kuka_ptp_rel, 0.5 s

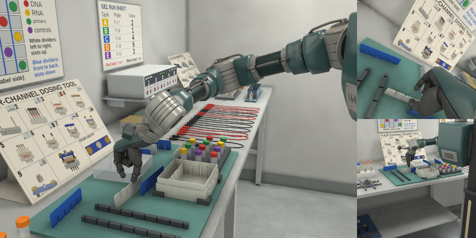R joints 70 34 -87 98 32 -90 98, 601 -113 73, 6 -3 -100, 85 -52 7, 11, tips 15 29 124, 15 65 125, 6 43 74, -10 40 66, -22 39 60. Torso joints 695. Camera 420 603 439, 6 -96 -28, -100 -6 -2

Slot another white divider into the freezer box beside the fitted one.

PTP_REL {A1 -1.91, A2 -0.98, A3 -0.89, A4 -1.96, A5 -1.99, A6 1.26, A7 0.52}
GRIP(0.0)
SET_thumb({thumb_x 0.1, thumb_y 5.0, thumb_z 0.0})
SET_index({index_x 1.2, index_y -5.0, index_z 0.1})
